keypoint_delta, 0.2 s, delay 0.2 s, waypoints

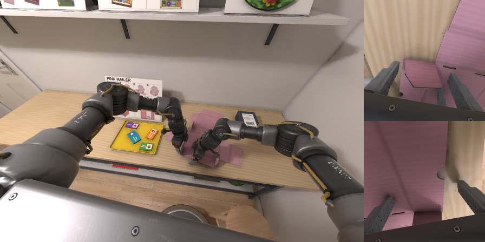R 65 681 337, -37 92 9, -29 -2 -96, 110. L 3 648 373, 15 99 -5, 38 -1 92, 84. Base. Head 11 49. Camera 700, 0 75 66, 100 0 0

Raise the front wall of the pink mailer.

R501511503498508492497493484 L503506500499501500500500499 B500500500 E498500
